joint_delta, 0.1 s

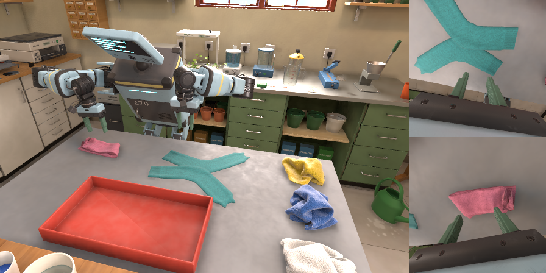R joints 139 34 -91 110 105 -86 76, 470 -100 912, 1 12 -99, -1 -99 -12, 70. L joints 149 62 -90 112 -71 105 -128, 453 319 980, 0 1 -100, 0 -100 -1, 41. Torso joints 289. Base. Camera 1353 598 1476, -85 -18 -50, -22 97 2

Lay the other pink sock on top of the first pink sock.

R521405485445502463530500 L501499500500501501501500 T499 B500500500
